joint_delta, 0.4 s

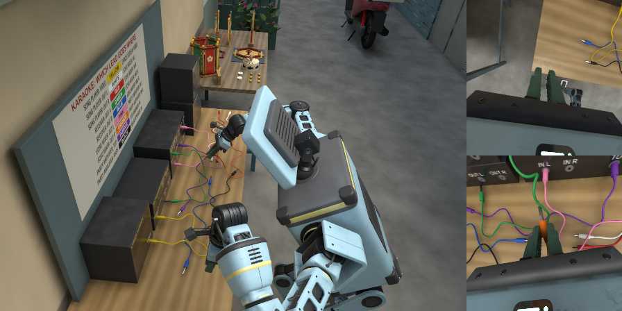R joints 136 89 -104 121 76 -53 24, 516 -415 886, 60 15 -79, 23 -97 -1, 12. L joints 145 70 -74 124 107 -109 58, 405 326 1058, 24 0 -97, 1 -100 0, 12. Torso joints 321. Base. Camera 312 960 1934, 5 -80 -60, -99 -10 4

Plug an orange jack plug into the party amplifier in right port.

R518425414387419549624488 L492499510500499497501500 B500500500
